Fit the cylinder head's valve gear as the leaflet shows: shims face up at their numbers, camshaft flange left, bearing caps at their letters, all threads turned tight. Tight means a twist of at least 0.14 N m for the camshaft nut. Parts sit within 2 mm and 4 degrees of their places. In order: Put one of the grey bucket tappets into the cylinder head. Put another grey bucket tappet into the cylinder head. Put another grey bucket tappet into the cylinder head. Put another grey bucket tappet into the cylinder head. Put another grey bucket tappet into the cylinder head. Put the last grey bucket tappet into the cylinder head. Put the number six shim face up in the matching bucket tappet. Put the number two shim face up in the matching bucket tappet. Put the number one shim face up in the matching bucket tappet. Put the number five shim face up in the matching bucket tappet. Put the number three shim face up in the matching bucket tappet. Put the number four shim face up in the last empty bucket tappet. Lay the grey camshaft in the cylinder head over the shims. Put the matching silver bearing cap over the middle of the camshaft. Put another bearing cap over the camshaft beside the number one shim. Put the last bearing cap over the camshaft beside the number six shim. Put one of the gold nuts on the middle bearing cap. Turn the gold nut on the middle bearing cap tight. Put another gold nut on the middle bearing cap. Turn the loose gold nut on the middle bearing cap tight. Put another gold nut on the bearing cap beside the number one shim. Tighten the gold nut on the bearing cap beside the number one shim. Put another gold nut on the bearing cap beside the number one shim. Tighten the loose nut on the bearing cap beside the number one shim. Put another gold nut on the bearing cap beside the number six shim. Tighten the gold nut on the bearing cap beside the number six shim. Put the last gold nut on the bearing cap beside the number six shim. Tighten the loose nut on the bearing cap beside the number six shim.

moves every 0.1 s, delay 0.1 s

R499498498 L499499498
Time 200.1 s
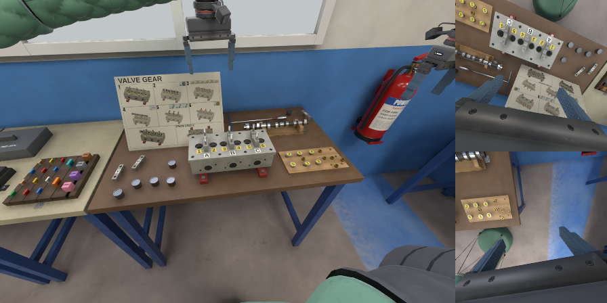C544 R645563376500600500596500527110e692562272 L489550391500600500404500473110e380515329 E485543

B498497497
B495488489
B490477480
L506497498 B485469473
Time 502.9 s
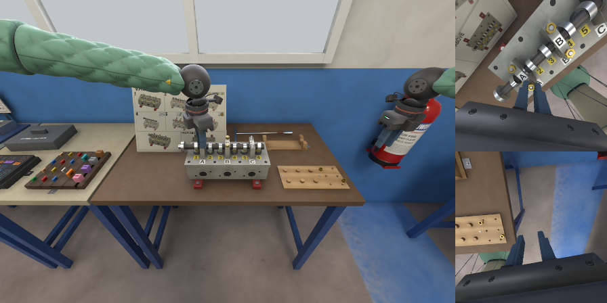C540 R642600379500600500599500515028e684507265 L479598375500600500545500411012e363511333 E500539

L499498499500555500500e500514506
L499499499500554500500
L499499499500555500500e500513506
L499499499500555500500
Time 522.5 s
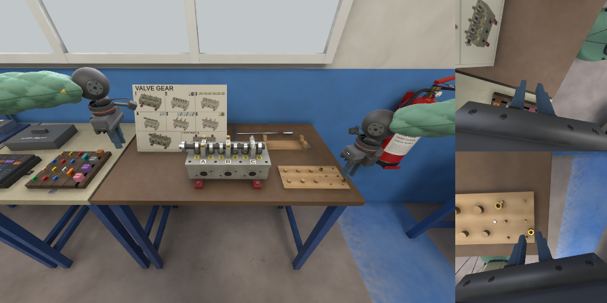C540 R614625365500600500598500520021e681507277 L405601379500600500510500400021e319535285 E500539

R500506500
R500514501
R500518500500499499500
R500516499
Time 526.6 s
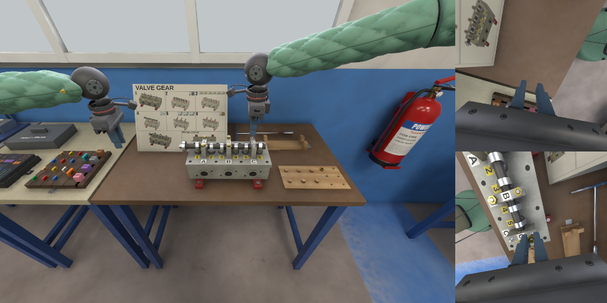C540 R525593387500600500505500600012e632496333 L405600378501600500510500400021e320535285 E500539

hold
R502499499500500500500
R501499498500497500500
R501498498500481500500
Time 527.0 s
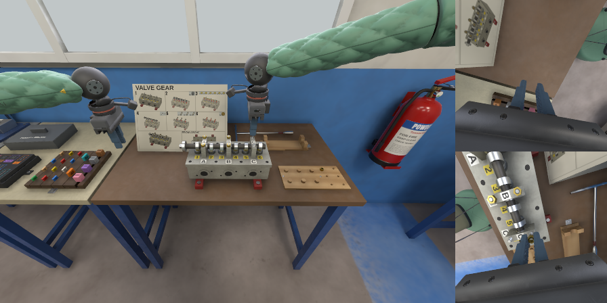C540 R525593387500600500504500600012e632496333 L405600378500600500510500400021e320535285 E500539

R501498498500464500500
R501499499500454500500e504520509
R501500499501453500500
R502499499501453500500
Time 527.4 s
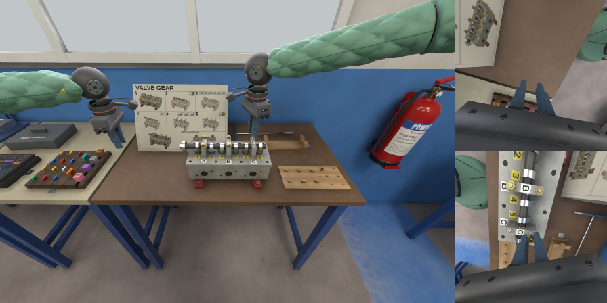C540 R525593387500600500454500589012e634500334 L405600378500600500510500400021e320535285 E500539

R501499498500456500500e503518508
R501504498500471500500
R502508499
R502510499
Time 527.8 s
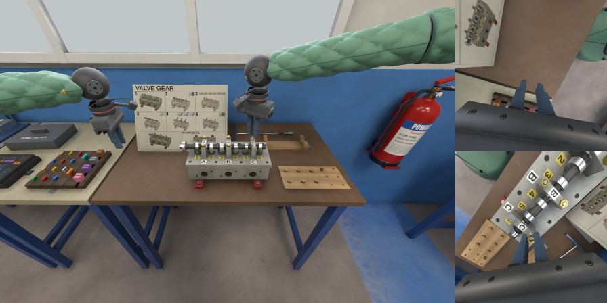C540 R525594387500600500416500555012e636506335 L405601378500600500510500400021e320535285 E500539

R501508499500500500500
R501505499
R501501499500504500500
R501500500500523500500
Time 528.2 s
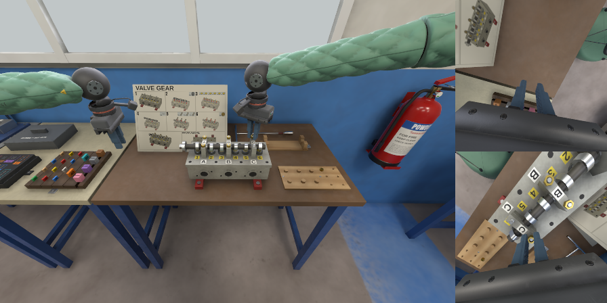C540 R525597387500600500416500555012e636508336 L405601378500600500510500400021e320535285 E500539

R500500500501544500500e492493502
R500500500501556500500
R501500500500557500500
R501500500500559501500e488487501
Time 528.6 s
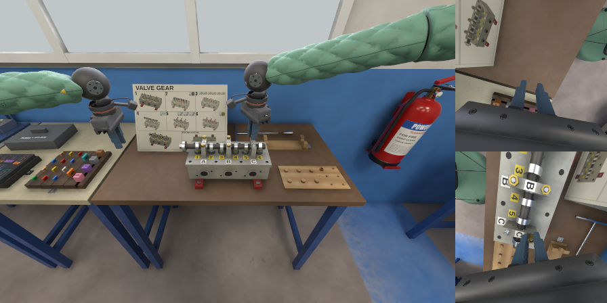C540 R525597387500600500464500593012e634504335 L405601378500600500510500400021e320535285 E500539

R501500500500558501500e492496503
R501500500500559500500e495501504
R501500500500558500500e496504505
R501500499500557501500e496505505
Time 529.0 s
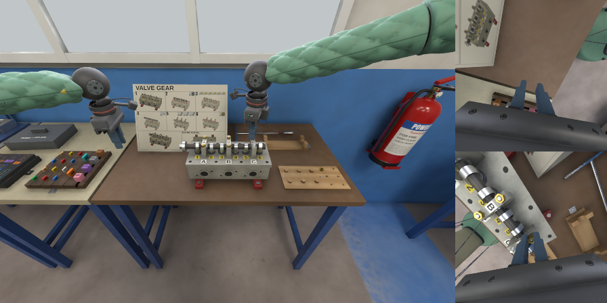C540 R525597388500600500545500590012e632499334 L405601378500600500510500400021e320535285 E500539

R501500499500558501500e497503504
R501500499500558500500e497504505
R501500499500558500500e497505505
R501500499500558500500e497505505
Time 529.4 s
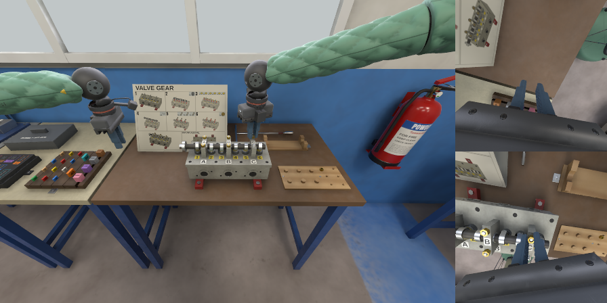C540 R525597388500600500596500527012e632499334 L405601378500600500510500400021e320535285 E500539

R501500498500558501500e497504504
R501500498500558501500e497503504
R501500498500558500500e496503504
R501500498500558500500e496504505
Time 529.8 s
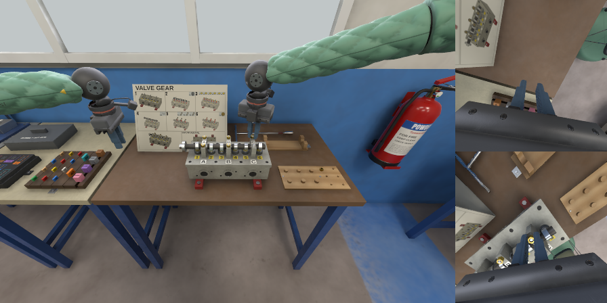C540 R526597388500600500585500447012e632498334 L405601378500600500510500400021e320535285 E500539

R500500498500558500500e497504505
R500500498500559501500e497504505
R500500498501553501500e497504504
R500500499501534500500
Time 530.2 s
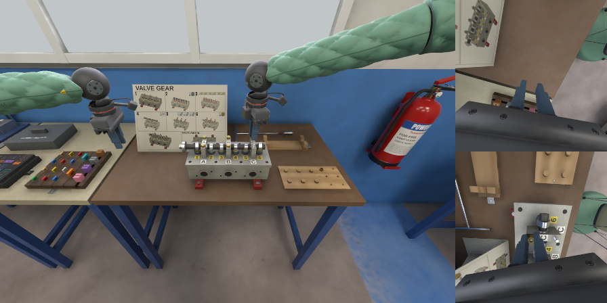C540 R526598387500600500518500402012e632498334 L405601378500600500510500400021e320535285 E500539

R500500499500514500500
hold
hold
R500499499500499501510
R500499499500499501509
